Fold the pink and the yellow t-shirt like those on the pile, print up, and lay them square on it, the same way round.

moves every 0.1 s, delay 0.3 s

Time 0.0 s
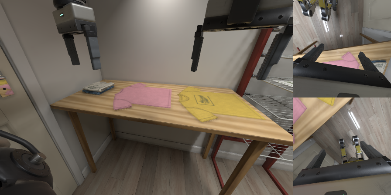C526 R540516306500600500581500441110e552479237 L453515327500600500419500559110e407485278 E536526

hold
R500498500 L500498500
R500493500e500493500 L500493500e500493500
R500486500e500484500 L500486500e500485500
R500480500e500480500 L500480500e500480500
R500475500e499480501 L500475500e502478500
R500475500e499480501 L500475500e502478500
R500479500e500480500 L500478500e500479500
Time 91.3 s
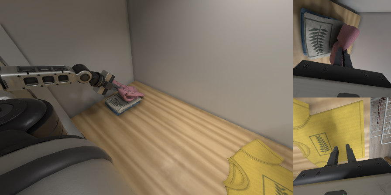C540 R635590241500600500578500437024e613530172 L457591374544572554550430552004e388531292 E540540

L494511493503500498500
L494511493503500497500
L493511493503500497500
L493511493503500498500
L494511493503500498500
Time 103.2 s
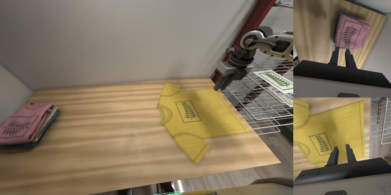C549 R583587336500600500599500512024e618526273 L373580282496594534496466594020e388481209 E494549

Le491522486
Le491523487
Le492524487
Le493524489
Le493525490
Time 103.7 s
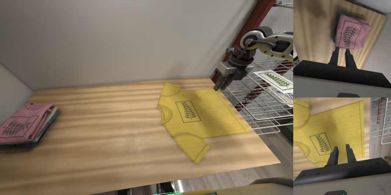C549 R583587336500600500599500512024e618526273 L373580282496594534495466594020e383492201 E494549

Le494524491
Le495523493
Le495524494
Le496523495
Le496524496
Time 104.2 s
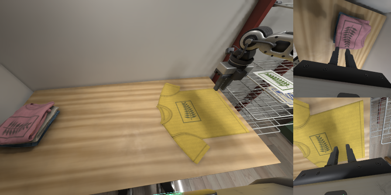C549 R583587336500600500599500512024e618526273 L373580282496594534495466594020e379505194 E494549

Le497522497
Le498521497
L500500500499499500510e497522500
R501500501500505500500 L504499505e495516507
R502501502500512500500 L510499511498500500500e492507514
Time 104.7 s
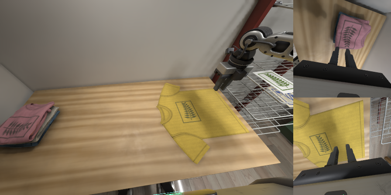C549 R583587336500600500599500512024e618526273 L373580282497594534495465594020e377518191 E494549

R503502503500516500500 L514499514497500500500
R503502503500517500500 L514498515497500500500
R503502502500517500500 L514498514497500499500
R504501502500517500500 L514498514497499499500
R504501503500517499500 L514498515498499500500
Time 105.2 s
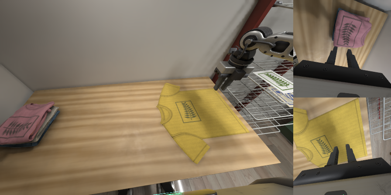C549 R584588337500600500600500497024e617526273 L377579286496595532495468595030e374525196 E494549

R503501503500517499500 L514498515498500500500
R503501502500517500500 L513498514497500499500
R503501502500517500500 L514498514497499499500
R503502503500517500500 L514497515497499500500
R503502503500517500500 L514497515497500500500
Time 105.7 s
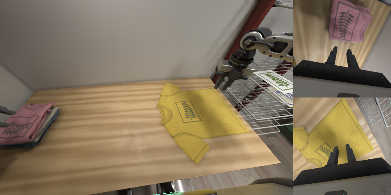C549 R586588338500600500593500464024e617527274 L385578293497596527494473596030e370527209 E494549

R503502502500517500500 L514498515497500499500
R503501502500517500500 L514498514
R504501503500517500500 L514498514498500500500
R504501503500517500500 L514498515497500500500
R503502503500517500500 L518500514497499499500
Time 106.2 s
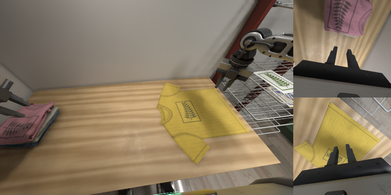C549 R588589340500600500577500436024e617527274 L393577302498598521493479598030e368530223 E494549

R504503503501517500500 L525504513497499499500
R505503503501516500500 L529506512497500500500
R505503503500516500500e499498501 L530506512497500500500
R504503504500517500500e498497503 L530505512498499500500
R504502504500517500500 L530505512498499499500
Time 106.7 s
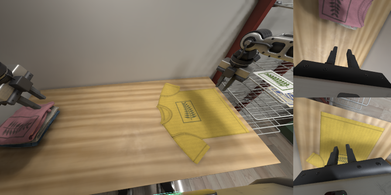C549 R590590341500600500552500415024e617528275 L403577309498599516491484598030e369532238 E494549

R505502503500517500500 L529506512497499499500
R505503503500517500500 L529506512497500500500
R505503503500517500500 L530506512497500500500e514501529
R504503503500517500500 L530505512497499499500
R504503503500517500500 L530505513498499499500
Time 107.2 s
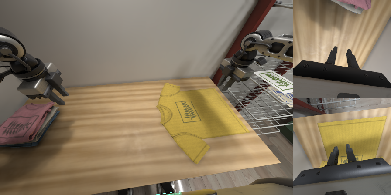C549 R592592343500600500522500402024e616527276 L419580316499599510490490599030e374536255 E494549

R504503504500517500500 L530506512498500500500
R504503504500516500500 L530506512497500500500
R505503504500516500500 L529505512497499499500
R505503503500517500500 L529505512498499499500
R504502503500517500500 L530506512498500499500
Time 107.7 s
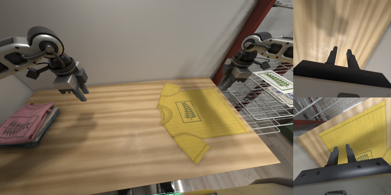C549 R595593345500600500489500401024e615528277 L436583322499600505489495599030e384537271 E494549

R505503503500517501500 L532507511498500499500
R505505504500516501500 L533509509
R505506504499516501500 L534509508500500498500
R505506504499516501500 L535509508501500498500
R505505503499516501500 L535510509501500498500
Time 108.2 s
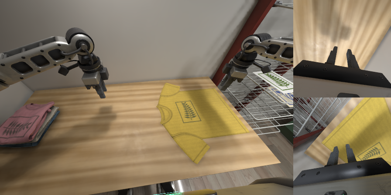C549 R597595347499600500458499409024e615529278 L453587329500600500488500599030e397540284 E494549

R506505503500516502500 L535510508
R506506504500516502500 L534510508500500498500
R506506504499516501500 L534509509501500498500
R505506504499516501500e497499505 L535509509501500498500
R504505504499516501500 L535509508e530509507
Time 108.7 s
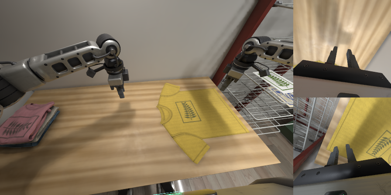C549 R600598349497600499432497426024e614530279 L472592333503600500488500599030e411543292 E494549

R505505504499516501500 L535510507500500498500e530508506
R505506503499516502500 L535510508500500498500
R506505504500516502500 L534509509501500498500
R505506504499516501500 L534509508501500498500
R505509504499514500500 L534513508501500498500
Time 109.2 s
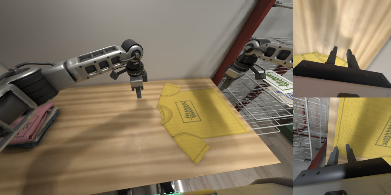C549 R603601351494600498415494448024e612531282 L489597337506600500488500599030e428547297 E494549

R506514503499512500500 L535519507501500498500
R507517502499512500500 L535522506501500498500
R505517503499511500500 L534522506501500498500
R503511502500508500500 L523516505501500498500
R502504501 L509507502
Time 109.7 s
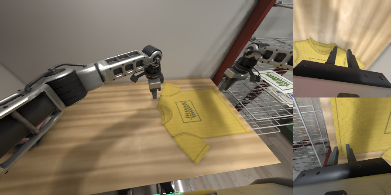C549 R606606353492600499403492477024e610534284 L510604342510600501488500599030e447548298 E494549

hold
L500499500
hold
R500507501 L500507500499500501500
R501517501 L498517500499500503500
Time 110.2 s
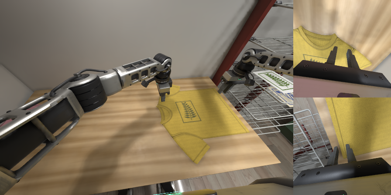C549 R608611354491600499401491489024e609536285 L520611343512599502488500599030e459550296 E494549

R501519501 L499518500500500503500
R500514500 L500513500
R500507500 L499507500
R500503500
R500501501500500500503
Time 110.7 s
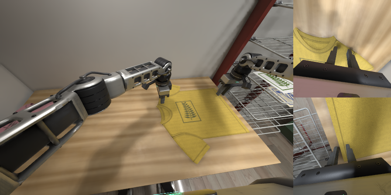C549 R608616354491600499401491489024e607538286 L520616343509600501488500599030e462551294 E494549

hold
hold
hold
R499501500500500501497 L500501500500500500497
R497501500500500503500
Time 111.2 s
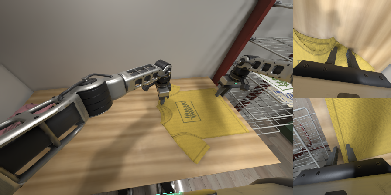C549 R608618354491600499401491489027e607539287 L520618344509600501488500599030e463552294 E494549

R496501500499500504500 L500500501500500500497
R495501500499499504497
R495502499500499505500 L501501500500500500497
R495502499500500505497
R496502499499500503500 L500500500500500500497
R496502500499500501497
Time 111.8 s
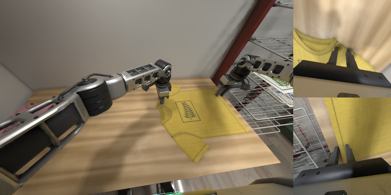C549 R607618354488599499401488489022e606540287 L520618344509600501488500599024e463552294 E494549

L500501501500500500497
R498502500500500501497
L500500500500500500497
R499502500500500501497
L500501500500500500497
